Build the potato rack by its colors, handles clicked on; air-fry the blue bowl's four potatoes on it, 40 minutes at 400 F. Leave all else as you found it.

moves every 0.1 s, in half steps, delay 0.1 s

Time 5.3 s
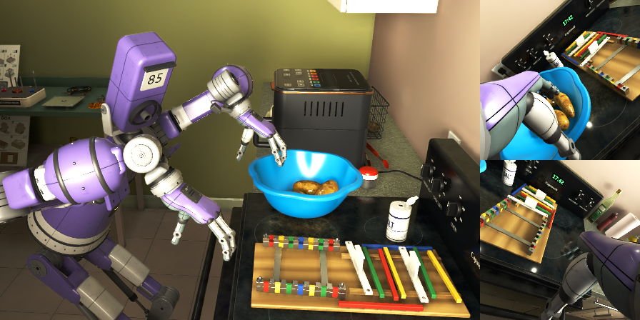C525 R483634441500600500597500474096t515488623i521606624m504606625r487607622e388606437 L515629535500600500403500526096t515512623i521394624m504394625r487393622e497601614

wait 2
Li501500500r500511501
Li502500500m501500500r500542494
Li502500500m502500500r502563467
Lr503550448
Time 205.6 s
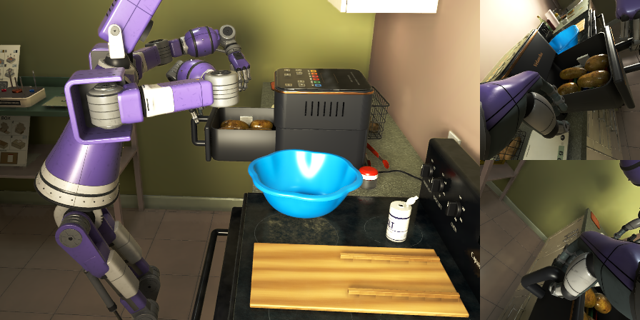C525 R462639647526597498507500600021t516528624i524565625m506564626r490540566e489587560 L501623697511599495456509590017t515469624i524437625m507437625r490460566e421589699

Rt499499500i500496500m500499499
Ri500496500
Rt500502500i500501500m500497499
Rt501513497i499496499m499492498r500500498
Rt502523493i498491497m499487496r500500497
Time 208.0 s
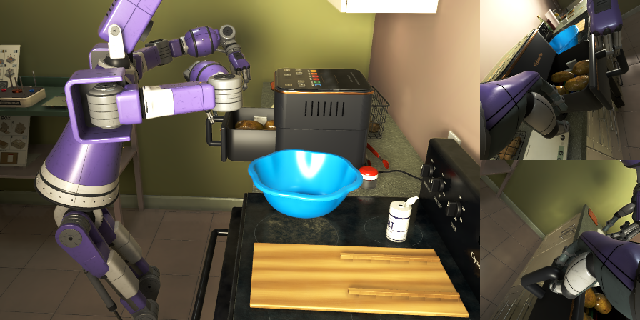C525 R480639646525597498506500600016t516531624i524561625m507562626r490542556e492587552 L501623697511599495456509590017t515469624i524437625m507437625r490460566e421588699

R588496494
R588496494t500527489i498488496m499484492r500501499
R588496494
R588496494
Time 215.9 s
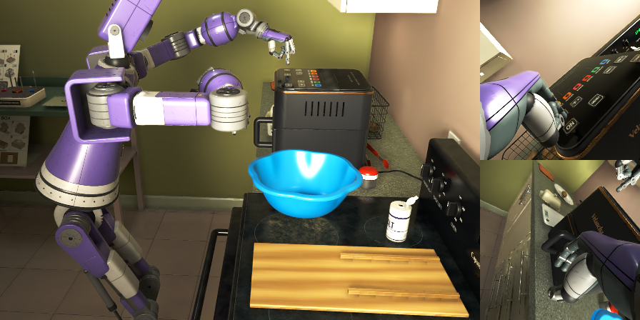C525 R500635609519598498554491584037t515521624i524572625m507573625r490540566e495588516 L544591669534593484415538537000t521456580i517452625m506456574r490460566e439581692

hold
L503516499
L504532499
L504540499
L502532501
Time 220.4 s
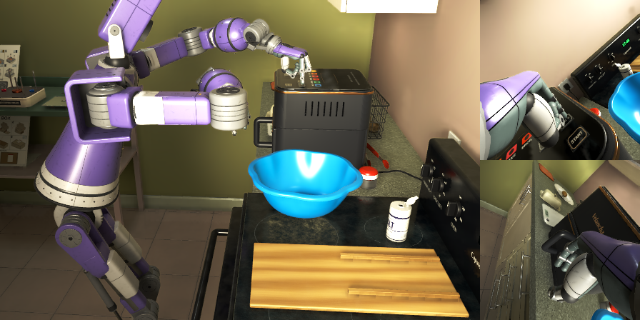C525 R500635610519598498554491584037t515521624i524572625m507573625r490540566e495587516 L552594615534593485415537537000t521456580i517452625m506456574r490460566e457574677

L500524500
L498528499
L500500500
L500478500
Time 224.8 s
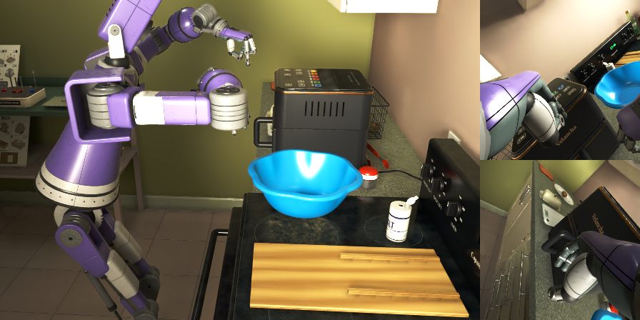C525 R500635610519598498554491584037t515521624i524572625m507573625r490540566e495587516 L507585637534593485415537537000t521456580i517452625m506456574r490460566e418577699

hold
hold
hold
hold
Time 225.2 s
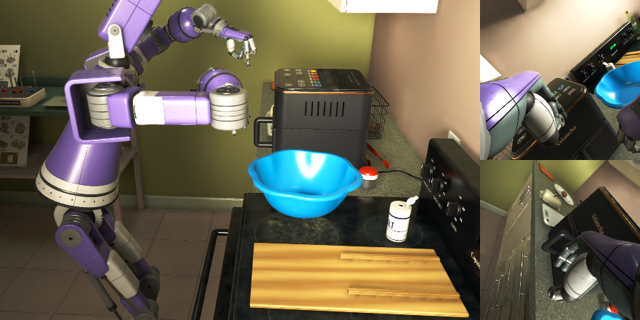C525 R500635610519598498554491584037t515521624i524572625m507573625r490540566e495587516 L507585637534593485415537537000t521456580i517452625m506456574r490460566e418577699

hold
hold
hold
hold
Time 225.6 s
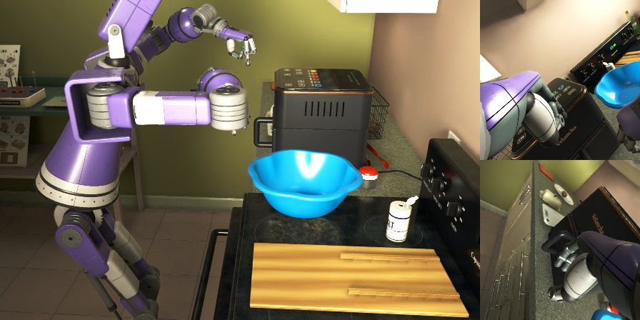C525 R500635610519598498554491584037t515521624i524572625m507573625r490540566e495587516 L507585637534593485415537537000t521456580i517452625m506456574r490460566e418577699

hold
hold
hold
hold
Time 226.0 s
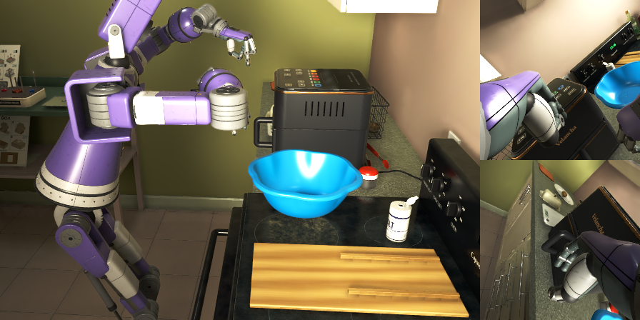C525 R500635610519598498554491584037t515521624i524572625m507573625r490540566e495587516 L507585637534593485415537537000t521456580i517452625m506456574r490460566e418577699

hold
hold
hold
hold
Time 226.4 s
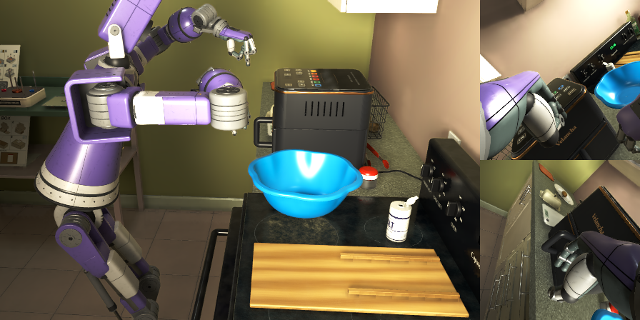C525 R500635610519598498554491584037t515521624i524572625m507573625r490540566e495587516 L507585637534593485415537537000t521456580i517452625m506456574r490460566e418577699

hold
hold
hold
hold
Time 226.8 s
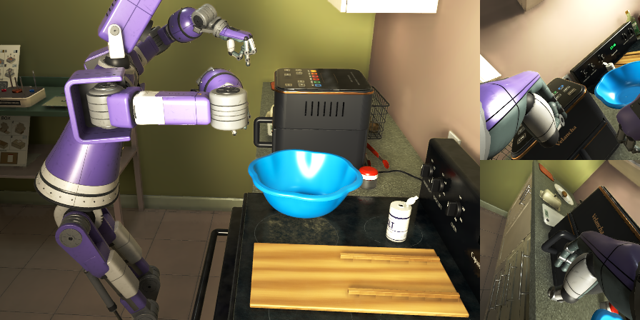C525 R500635610519598498554491584037t515521624i524572625m507573625r490540566e495587516 L507585637534593485415537537000t521456580i517452625m506456574r490460566e418577699

hold
hold
hold
hold
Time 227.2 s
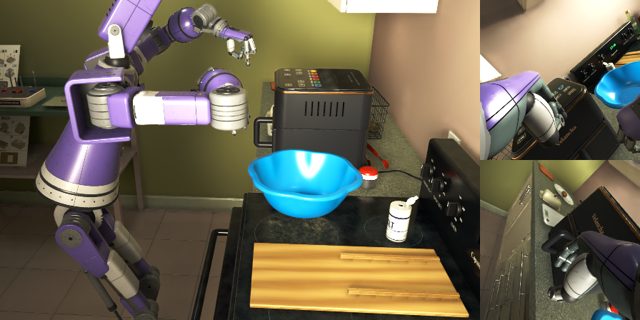C525 R500635610519598498554491584037t515521624i524572625m507573625r490540566e495587516 L507585637534593485415537537000t521456580i517452625m506456574r490460566e418577699

hold
hold
hold
hold
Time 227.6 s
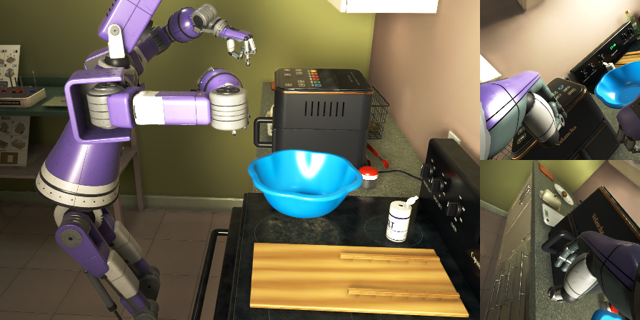C525 R500635610519598498554491584037t515521624i524572625m507573625r490540566e495587516 L507585637534593485415537537000t521456580i517452625m506456574r490460566e418577699

hold
hold
hold
hold
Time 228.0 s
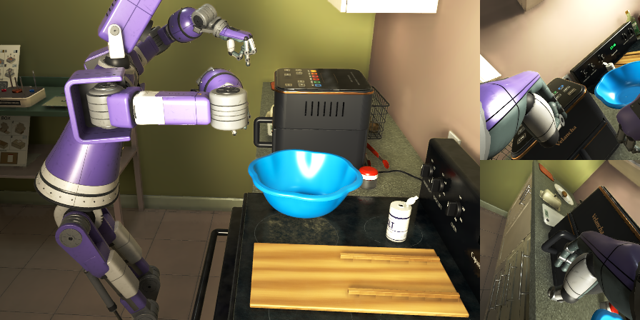C525 R500635610519598498554491584037t515521624i524572625m507573625r490540566e495587516 L507585637534593485415537537000t521456580i517452625m506456574r490460566e418577699

hold
hold
hold
hold
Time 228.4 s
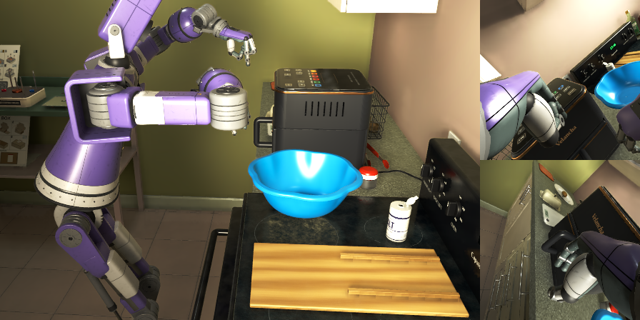C525 R500635610519598498554491584037t515521624i524572625m507573625r490540566e495587516 L507585637534593485415537537000t521456580i517452625m506456574r490460566e418577699

hold
hold
hold
hold
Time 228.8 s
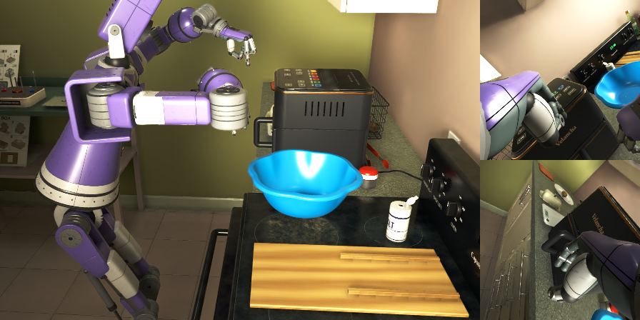C525 R500635610519598498554491584037t515521624i524572625m507573625r490540566e495587516 L507585637534593485415537537000t521456580i517452625m506456574r490460566e418577699

hold
hold
hold
hold
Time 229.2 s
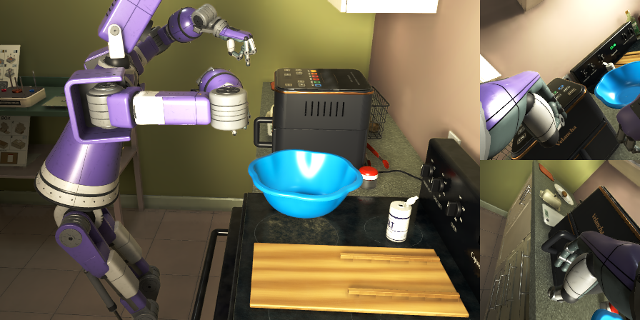C525 R500635610519598498554491584037t515521624i524572625m507573625r490540566e495587516 L507585637534593485415537537000t521456580i517452625m506456574r490460566e418577699

hold
hold
hold
hold
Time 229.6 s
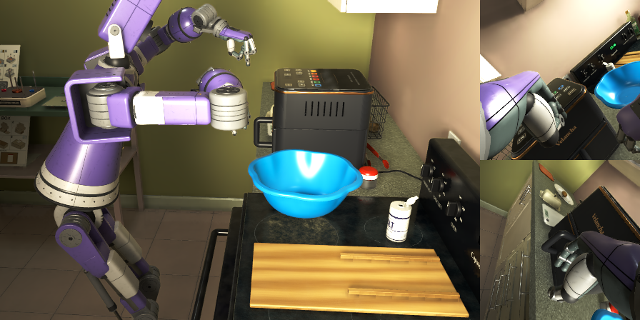C525 R500635610519598498554491584037t515521624i524572625m507573625r490540566e495587516 L507585637534593485415537537000t521456580i517452625m506456574r490460566e418577699

hold
hold
hold
hold
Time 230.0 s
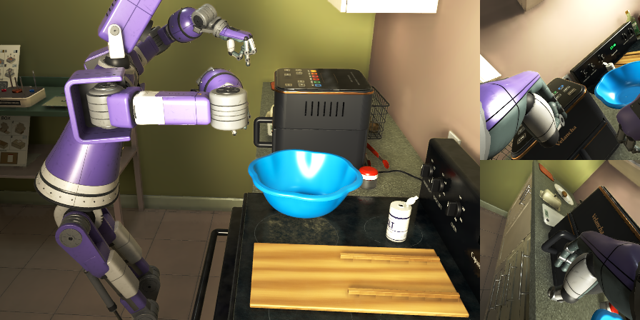C525 R500635610519598498554491584037t515521624i524572625m507573625r490540566e495587516 L507585637534593485415537537000t521456580i517452625m506456574r490460566e418577699

hold
hold
hold
hold
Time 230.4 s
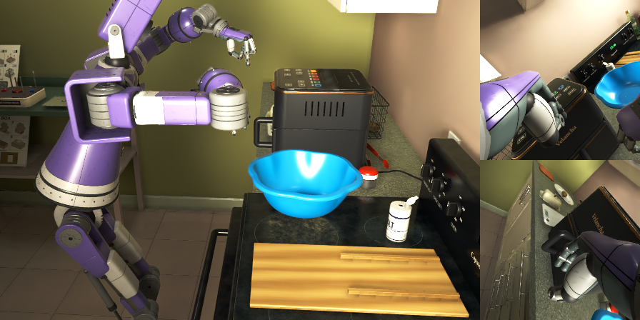C525 R500635610519598498554491584037t515521624i524572625m507573625r490540566e495587516 L507585637534593485415537537000t521456580i517452625m506456574r490460566e418577699

hold
hold
hold
hold
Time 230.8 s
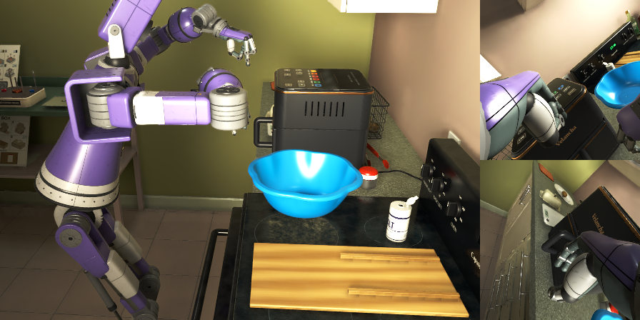C525 R500635610519598498554491584037t515521624i524572625m507573625r490540566e495587516 L507585637534593485415537537000t521456580i517452625m506456574r490460566e418577699

hold
hold
hold
hold
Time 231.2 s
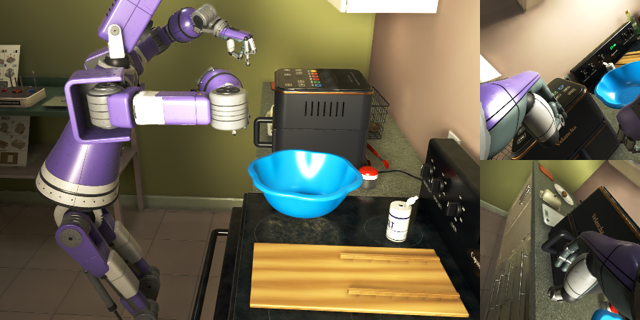C525 R500635610519598498554491584037t515521624i524572625m507573625r490540566e495587516 L507585637534593485415537537000t521456580i517452625m506456574r490460566e418577699

hold
hold
hold
hold
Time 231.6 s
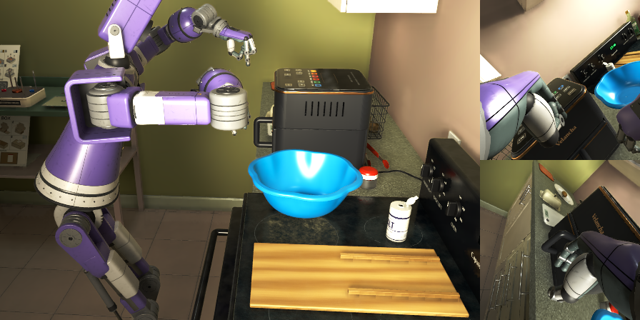C525 R500635610519598498554491584037t515521624i524572625m507573625r490540566e495587516 L507585637534593485415537537000t521456580i517452625m506456574r490460566e418577699

hold
hold
hold
hold
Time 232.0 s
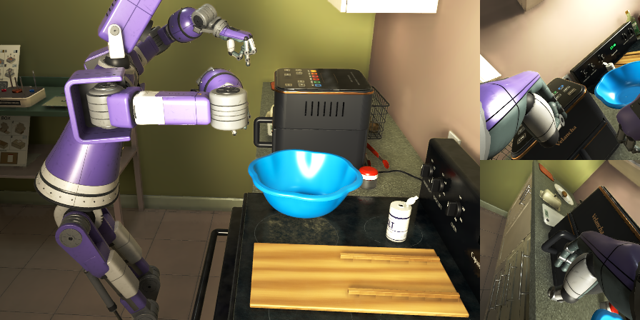C525 R500635610519598498554491584037t515521624i524572625m507573625r490540566e495587516 L507585637534593485415537537000t521456580i517452625m506456574r490460566e418577699

hold
hold
hold
hold
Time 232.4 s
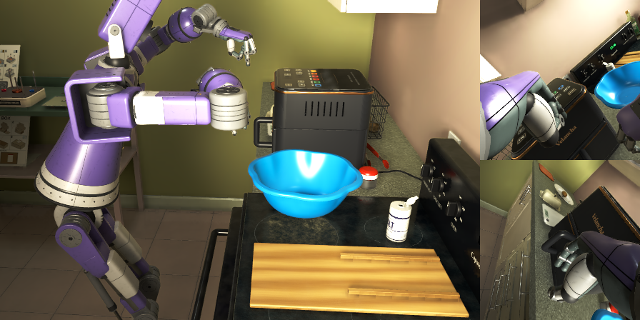C525 R500635610519598498554491584037t515521624i524572625m507573625r490540566e495587516 L507585637534593485415537537000t521456580i517452625m506456574r490460566e418577699

hold
hold
hold
hold
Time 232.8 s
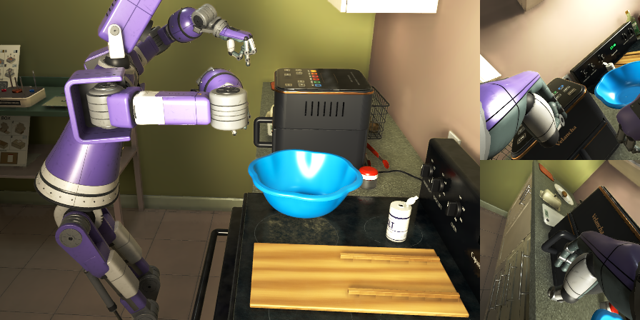C525 R500635610519598498554491584037t515521624i524572625m507573625r490540566e495587516 L507585637534593485415537537000t521456580i517452625m506456574r490460566e418577699

hold
hold
hold
hold
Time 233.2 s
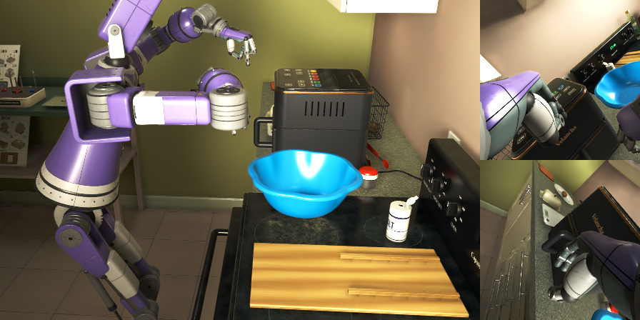C525 R500635610519598498554491584037t515521624i524572625m507573625r490540566e495587516 L507585637534593485415537537000t521456580i517452625m506456574r490460566e418577699

hold
hold
hold
hold
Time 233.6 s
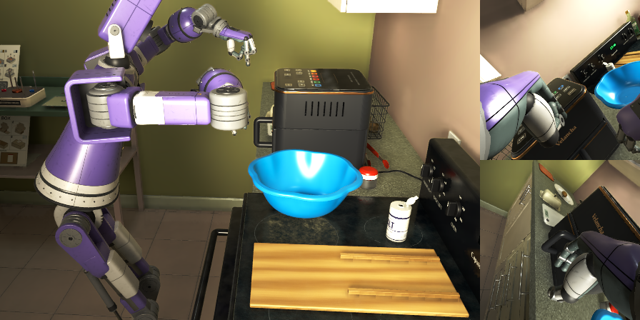C525 R500635610519598498554491584037t515521624i524572625m507573625r490540566e495587516 L507585637534593485415537537000t521456580i517452625m506456574r490460566e418577699

hold
hold
hold
hold
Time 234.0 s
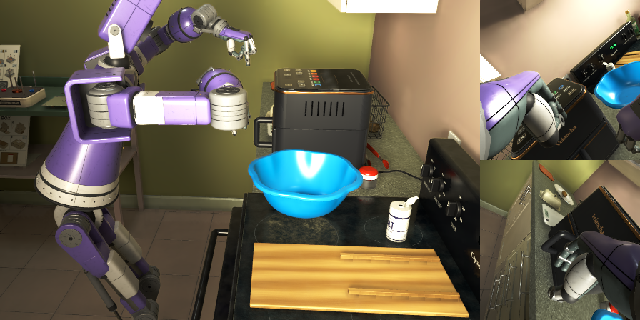C525 R500635610519598498554491584037t515521624i524572625m507573625r490540566e495587516 L507585637534593485415537537000t521456580i517452625m506456574r490460566e418577699

hold
hold
hold
hold
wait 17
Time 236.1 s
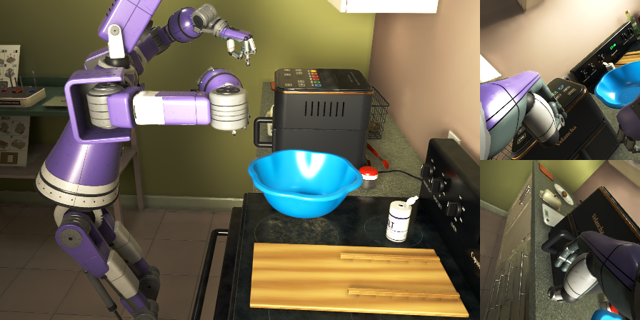C525 R500635610519598498554491584037t515521624i524572625m507573625r490540566e495587516 L507585637534593485415537537000t521456580i517452625m506456574r490460566e418577699

hold
hold
hold
hold
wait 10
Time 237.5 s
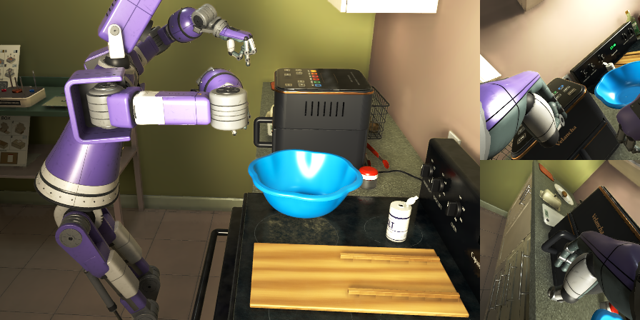C525 R500635610519598498554491584037t515521624i524572625m507573625r490540566e495587516 L507585637534593485415537537000t521456580i517452625m506456574r490460566e418577699

hold
hold
hold
hold
